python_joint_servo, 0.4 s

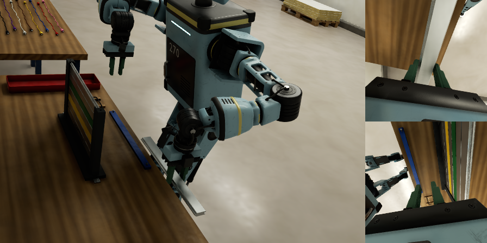R joints 115 14 -98 105 -78 82 -1, 372 2 336, 0 0 -100, 100 1 0, 26. L joints 108 90 -112 106 86 -75 -72, 339 529 207, 1 0 -100, -100 -2 -1, 38. Torso joints 503. Base. Camera 889 1297 946, -49 -72 -49, -87 46 20
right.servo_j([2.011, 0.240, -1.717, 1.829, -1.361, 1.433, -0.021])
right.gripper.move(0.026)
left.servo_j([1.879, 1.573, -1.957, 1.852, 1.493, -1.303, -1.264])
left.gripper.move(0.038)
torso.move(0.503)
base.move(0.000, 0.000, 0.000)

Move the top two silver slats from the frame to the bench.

right.servo_j([1.962, 0.175, -1.716, 1.460, -1.362, 1.490, -0.317])
left.servo_j([1.878, 1.573, -1.957, 1.851, 1.495, -1.303, -1.266])
left.gripper.move(0.000)
